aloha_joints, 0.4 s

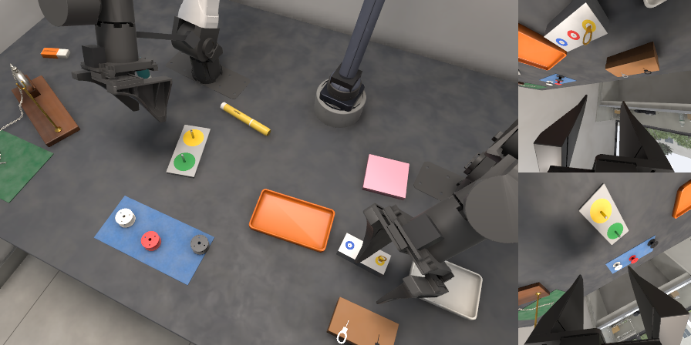R joints -1 -34 135 49 77 10, 268 -256 907, 49 23 -84, 6 96 29, 75. L joints 15 -33 146 17 75 -18, 325 194 901, 65 -45 -61, 61 79 8, 56. Camera 502 131 1385, -42 -28 -86, -54 84 -1
[0.269, -0.584, 2.549, 0.293, 1.307, -0.306, 0.75, -0.014, -0.587, 2.358, 0.848, 1.337, 0.182, 1.00]

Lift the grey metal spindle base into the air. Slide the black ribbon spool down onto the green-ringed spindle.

[0.453, -0.221, 2.340, 0.201, 1.221, -0.389, 0.75, 0.244, -0.443, 2.310, 0.946, 1.468, 0.145, 1.00]
